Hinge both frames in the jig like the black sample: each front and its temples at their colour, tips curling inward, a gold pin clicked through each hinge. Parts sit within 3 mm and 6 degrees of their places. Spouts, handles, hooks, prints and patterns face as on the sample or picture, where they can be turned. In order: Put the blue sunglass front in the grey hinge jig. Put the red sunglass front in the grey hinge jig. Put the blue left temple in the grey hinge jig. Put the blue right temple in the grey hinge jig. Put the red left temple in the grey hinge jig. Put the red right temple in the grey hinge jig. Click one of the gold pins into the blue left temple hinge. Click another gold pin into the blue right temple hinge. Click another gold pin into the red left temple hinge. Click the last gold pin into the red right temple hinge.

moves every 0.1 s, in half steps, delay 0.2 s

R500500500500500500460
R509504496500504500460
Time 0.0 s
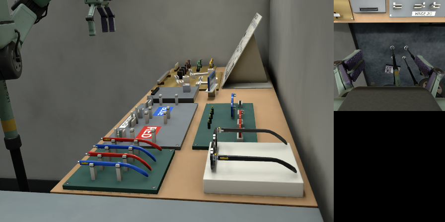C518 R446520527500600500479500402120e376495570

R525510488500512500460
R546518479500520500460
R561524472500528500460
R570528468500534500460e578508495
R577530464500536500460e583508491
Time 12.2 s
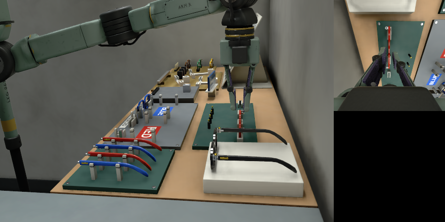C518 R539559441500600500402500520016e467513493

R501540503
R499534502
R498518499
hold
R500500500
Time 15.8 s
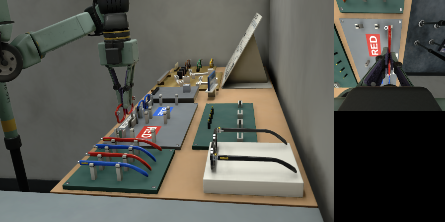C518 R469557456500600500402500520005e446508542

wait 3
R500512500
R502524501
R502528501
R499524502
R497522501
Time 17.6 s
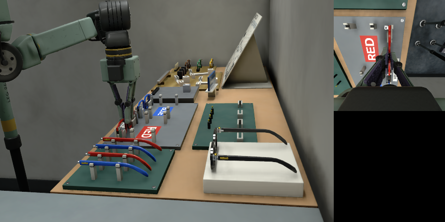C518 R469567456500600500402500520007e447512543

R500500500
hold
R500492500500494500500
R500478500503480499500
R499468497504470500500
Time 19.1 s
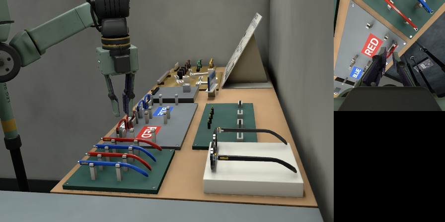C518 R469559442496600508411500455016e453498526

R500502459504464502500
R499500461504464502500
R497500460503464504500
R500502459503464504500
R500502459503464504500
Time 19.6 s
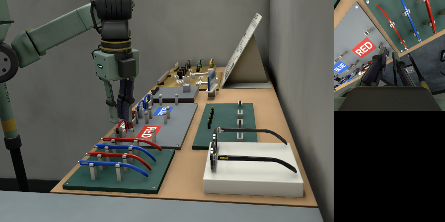C518 R469559431490599510431500427016e458500514

R499502456503464504500
R499502456501464503500
R500502459501464503500e513516468
R499500461502464505500e515522469
R500502463502468505500
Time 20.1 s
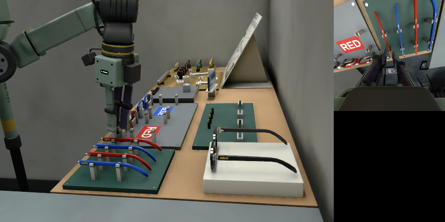C518 R469560420484598507459500409016e462501504

R499502468501472503500
R500500479499480502500
R501498489
R500500496500498500500
hold
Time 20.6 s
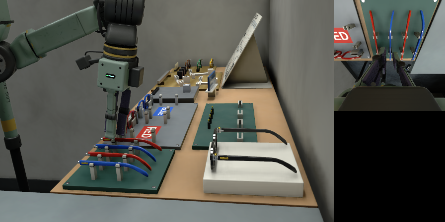C518 R469560413479598504480500402016e463502499

hold
hold
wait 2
R500514500
R500526500
R500530500
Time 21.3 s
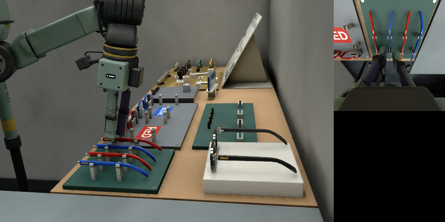C518 R469560413480598504480500402016e463503499

R500524500
R500514500
hold
hold
R500500500500500500484
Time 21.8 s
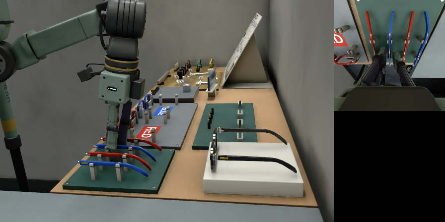C518 R469566413480598504480500402016e464506499

hold
hold
hold
hold
hold
R500496500
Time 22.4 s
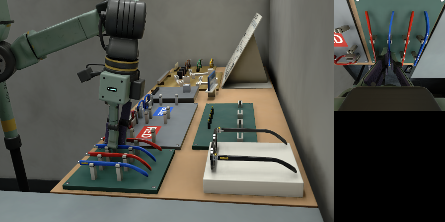C518 R469566413480598504480500402004e464506499

R500482500
R500466500e493480501
R501454503e492476502
R502450508e492478507
R506462522e490482518
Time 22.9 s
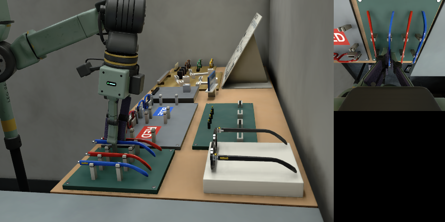C518 R469561413480598504480500402003e463502499

R510480535e491490529
R517492557e489496549
R521498573e486500563
R526502590e479504575
R528502595e475508578
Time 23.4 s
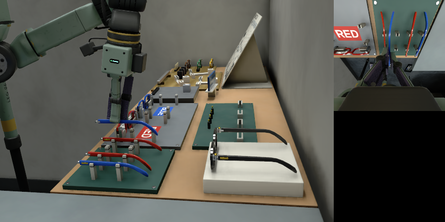C518 R472554423480598504480500402003e460500509

R529502600e471508578
R529502600e469506572
R530502599e467508569
R530500599e465506563
R528502598e465508560
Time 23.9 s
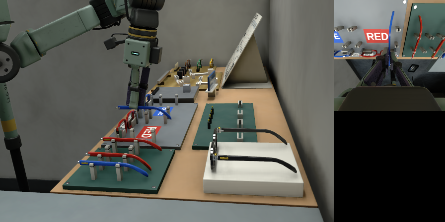C518 R479555449480598504480500402003e452502530

R528502598e465510556
R529502600e462508552
R529502600e462508548
R530502599e465510543
R529502600e468510537
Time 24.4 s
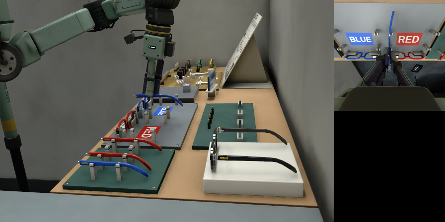C518 R487555473480598504480500402003e444504542

R529502600e467508535
R528502598e471504528
R526506585e472486519
R520510568e474480513
R513510546e487488507
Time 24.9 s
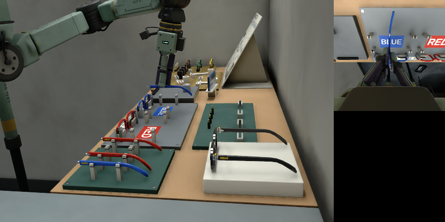C518 R495556502479598504480499402003e434505553

R507508529
R505506512
hold
R500500500
hold
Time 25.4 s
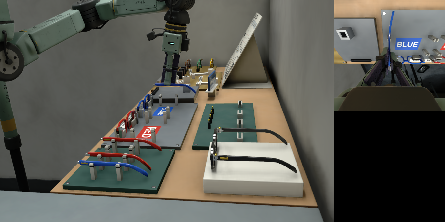C518 R498558511480598504480500402003e432504554

hold
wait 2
R497516501
R495532502
R495534502
R497528501
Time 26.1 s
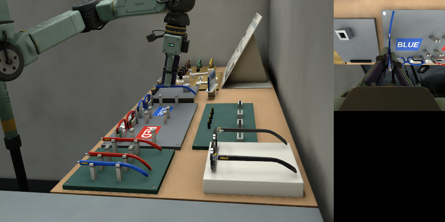C518 R497561511480598505480500402003e432506555

R497520501
R497516501
R496508500
R495502502
R492502502e491494504
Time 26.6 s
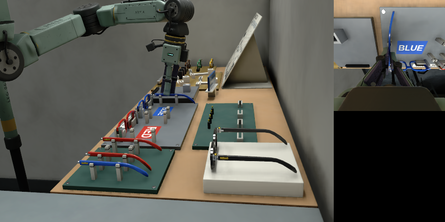C518 R496566511480598505480500402003e432509556

R490502501
hold
R497502501
hold
hold
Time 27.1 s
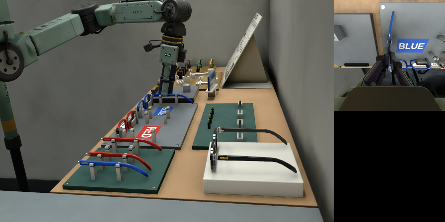C518 R495566512480598504480500402003e430508557

R499502502500500500510
hold
hold
hold
hold
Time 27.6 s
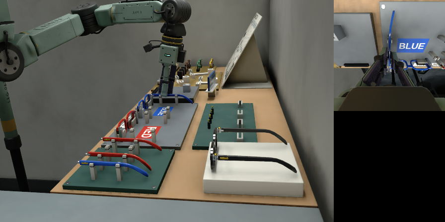C518 R494567512480598504480500402016e430508557

hold
R501490498
R501474498
R498464492
R496466482
R491476466e506482489
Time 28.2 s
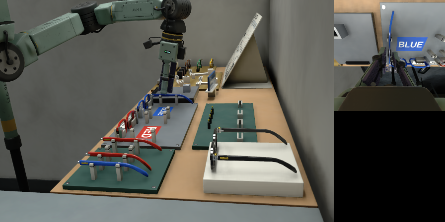C518 R494562511480598504480500402016e430506557

R486490447e513486484
R481496426e520490479
R477500410e528492474
R475500400e533492468
R475502400e536492463
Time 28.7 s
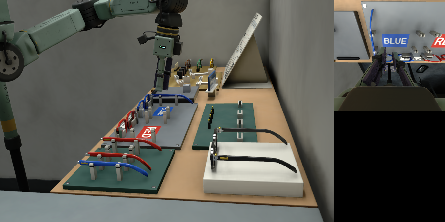C518 R490559495480598505480501402016e434503552

R475502400e538494459
R475502400e538494455
R475500400e539494450
R475500400e539494446
R474500397e542496441
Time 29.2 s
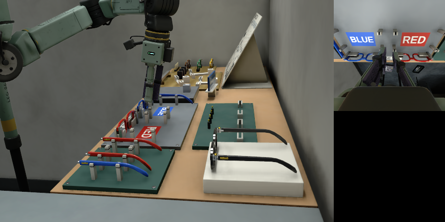C518 R484559468480598505480501402016e445501540

R474502399e539494437
R474502399e537494433
R476502398e535496428
R477502401e532498426
R474500399e529498422
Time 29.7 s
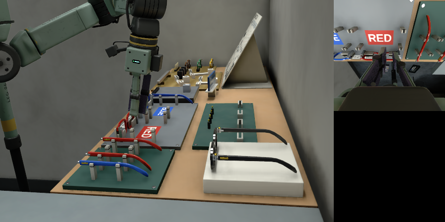C518 R477560441480598505480501402016e455499522

R474500399e533516420
R476500398e534532418
R474502397e525522413
R474502401e515510415
R477502410e509504418
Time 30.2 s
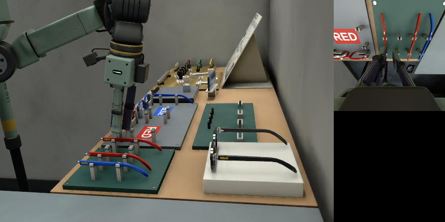C518 R470560414480598505480501402016e463503499

R482502421e504504431
R486502442e500502450
R490500465
R494500481
R499500490
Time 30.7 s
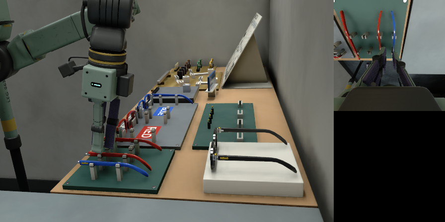C518 R465560395480598505480501402016e464504482

hold
hold
hold
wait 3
R500514500
R501526498
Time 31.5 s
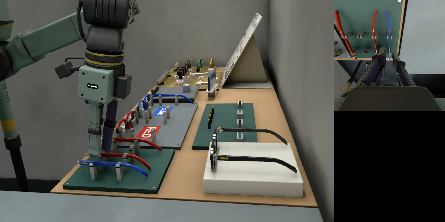C518 R465560394480598504480500402016e464504481

R501530498
R500524500
R500514500
hold
R500500500
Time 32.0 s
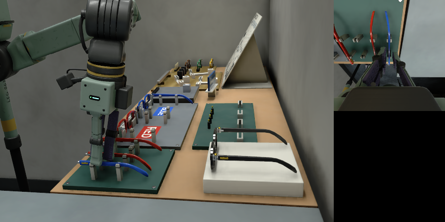C518 R465566394480598504480500402016e465507481

R500500500500502500484
hold
hold
hold
hold
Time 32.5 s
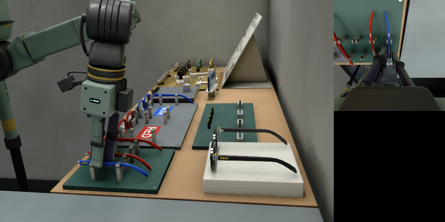C518 R465566394480598505479500402006e465507481

R500500500
R500496500
R500480500
R500462500e493478501
R500452504e491472504
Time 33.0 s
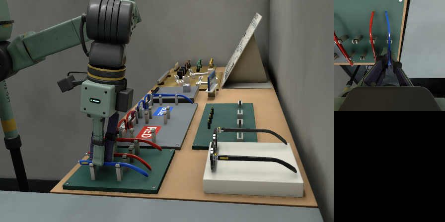C518 R465565394480598505479500402003e465507481

R502452513e492474510
R508466527
R515480547
R521494569
R527500588e494498581
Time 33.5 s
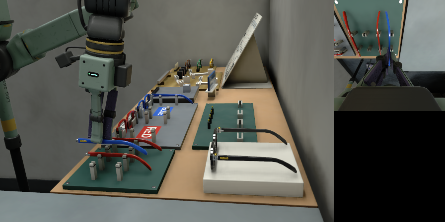C518 R466555397480598504479500402003e464501483

R532502600e489498590
R534502605e486500593
R532502604e481504588
R533504607e477506588
R532502609e472504585
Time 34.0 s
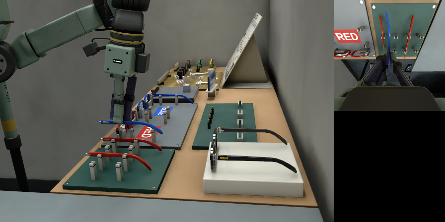C518 R474555423480598504479500402003e461501509

R532500604e471506578
R532502604502498501500e469510572
R534504605e466510570
R534504608e463510567
R532502604e464506558
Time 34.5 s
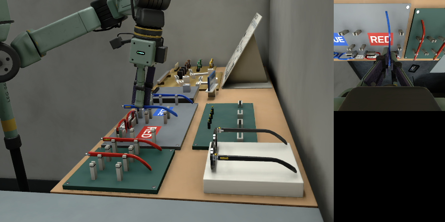C518 R483555451480598504480500402003e452504531

R528506591e466506550
R524510577
R517510553
R510508531
R504506514
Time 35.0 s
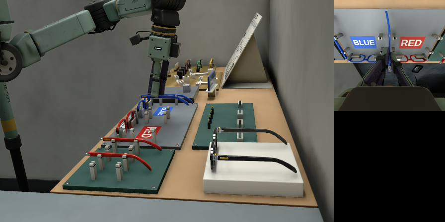C518 R490557476479598504480500402003e445506543

R502502505
hold
R500500500
hold
hold
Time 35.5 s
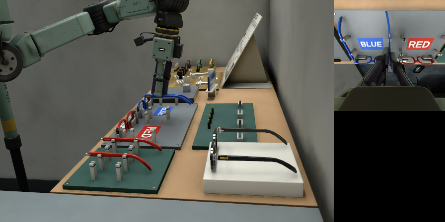C518 R491558479480598505480500402003e444507544

hold
R497516501
R495532502
R495534502
R497528501e497506505
R497520501e498504504
R497516501e498504504
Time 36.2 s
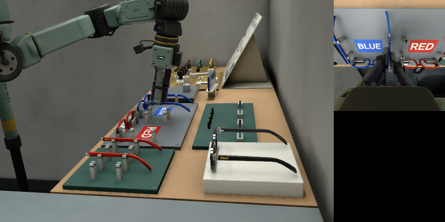C518 R490564479479598505480500402003e444510545

R496508500e497506505
R495502502e497504505
R492502502e493500508
R490502501
R493502501
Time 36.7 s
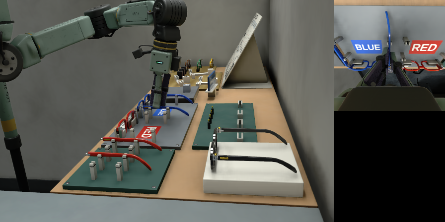C518 R489566479480598504480500402003e443510546

R497502501
hold
hold
R500502500500500500510
hold
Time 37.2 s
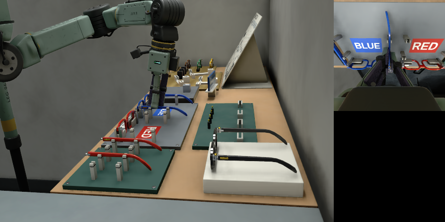C518 R488566479480598504480500402003e443510546

hold
hold
R498490499
R498474499
R498464492
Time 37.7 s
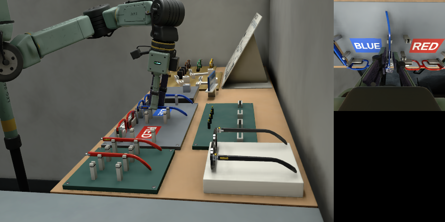C518 R488566479480598504480500402016e443510546

R495466477
R488476455
R480490432e524486465
R477500417e531488456
R476502407e536492447
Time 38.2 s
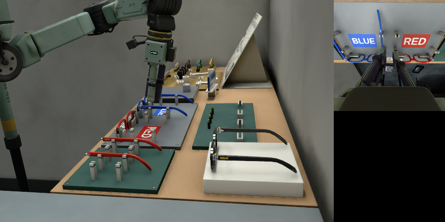C518 R485559470480598505480500402016e446506541

R473502403e536494442
R473502400e536494438
R473502400e536494431
R473502400e533494427
R473502400497498501500e530496425
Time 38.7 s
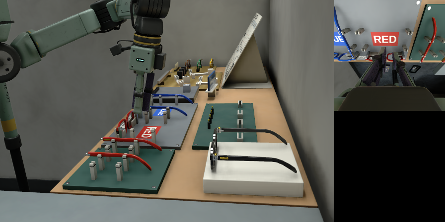C518 R479559447480598505480501402016e454505529

R473500400
R473502400
R473502403
R477502410e514496421
R479502422
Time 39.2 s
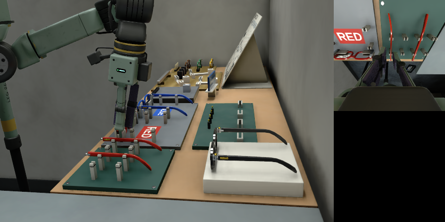C518 R471560418479598504481500402016e463504503

R482502442
R489502462
R495500479
R499498490
hold
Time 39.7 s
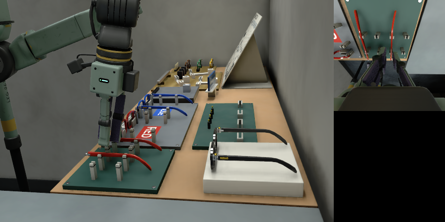C518 R467560404479598504481500402016e464504491

R500500500
hold
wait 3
R500514500
R501526498500502500500
R501530498
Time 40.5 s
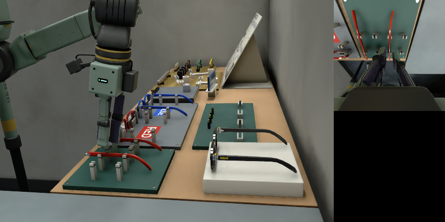C518 R467560403480598504481500402016e465505490

R500524500
R499514502e500500500
hold
hold
R500500500500500500484
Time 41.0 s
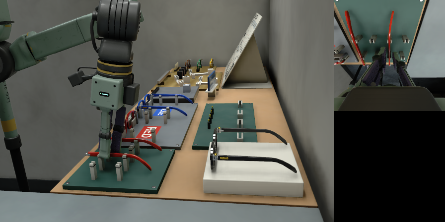C518 R467566403479598504480500402016e465507490

hold
hold
hold
hold
hold
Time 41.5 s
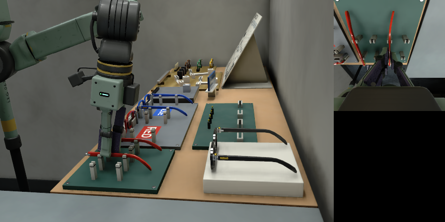C518 R467566403480598504480500402004e465507490

R500496500
R500482500
R500466500
R501454503
R504450509
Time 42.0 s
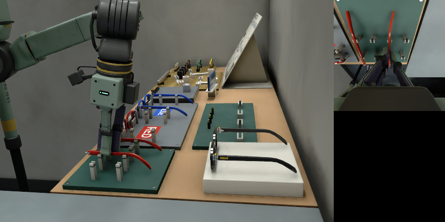C518 R467564403480598504480500402003e465505490

R508462523e493478517
R513480539e493484533
R522492560e492492552
R526500578
R529502589
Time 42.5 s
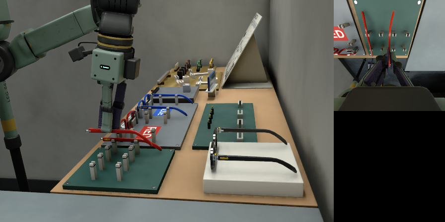C518 R469554410480598504480500402003e463501498

R530502594
R533502598e478502577
R532504595e475500571
R533504598e473504570
R533504598e472508567
